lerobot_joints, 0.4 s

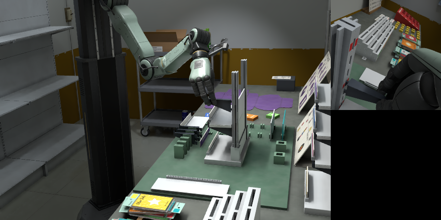R joints -6 35 89 -26 -92 56, 783 -4 266, 21 12 -97, 58 -81 2, 0, tips 20 47 148, 31 64 150, 8 64 149, -14 51 67. Torso joints 717. Base. Camera 1916 -996 705, -79 54 -30, 58 81 -5
{"j1.pos": -5.7, "j2.pos": 35.3, "j3.pos": 88.8, "j4.pos": -26.1, "j5.pos": -91.7, "j6.pos": 56.4, "grip.pos": 0, "thumb_x.pos": 19.9, "thumb_y.pos": 46.8, "thumb_z.pos": 148.1, "index_x.pos": 31.2, "index_y.pos": 63.7, "index_z.pos": 149.9, "middle_x.pos": 8.4, "middle_y.pos": 64.0, "middle_z.pos": 149.3, "ring_x.pos": -13.5, "ring_y.pos": 51.5, "ring_z.pos": 67.1, "t1.pos": 717.1, "forward.pos": 0.0, "left.pos": 0.0, "turn_left.pos": 0.0}

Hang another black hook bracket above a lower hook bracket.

{"j1.pos": -5.9, "j2.pos": 35.9, "j3.pos": 87.8, "j4.pos": -26.5, "j5.pos": -91.8, "j6.pos": 56.3, "grip.pos": 0, "thumb_x.pos": 21.5, "thumb_y.pos": 61.6, "thumb_z.pos": 143.1, "index_x.pos": 29.4, "index_y.pos": 56.6, "index_z.pos": 147.1, "middle_x.pos": 7.1, "middle_y.pos": 57.4, "middle_z.pos": 146.4, "ring_x.pos": -13.5, "ring_y.pos": 51.5, "ring_z.pos": 67.0, "t1.pos": 717.1, "forward.pos": 0.1, "left.pos": 0.0, "turn_left.pos": 0.0}
